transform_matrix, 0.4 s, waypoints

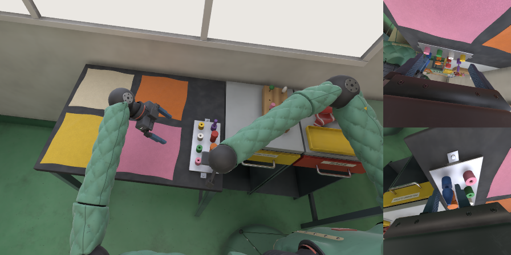R 483 344 911, 33 -10 -94, 31 95 0, 38. L 631 516 963, -22 -67 -70, 95 -31 0, 110. Base. Camera 196 549 1709, 49 -16 -86, -19 -98 7
right matrix: -0.894 0.307 0.327 0.483 0.289 0.952 -0.103 0.344 -0.343 0.003 -0.939 0.911; gripper: 0.038
left matrix: 0.217 0.951 -0.221 0.631 0.670 -0.310 -0.675 0.516 -0.710 -0.002 -0.704 0.963; gripper: 0.110
base: 0.000 0.000 0.000

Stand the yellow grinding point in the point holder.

right matrix: -0.893 0.307 0.329 0.486 0.290 0.952 -0.102 0.340 -0.344 0.004 -0.939 0.954
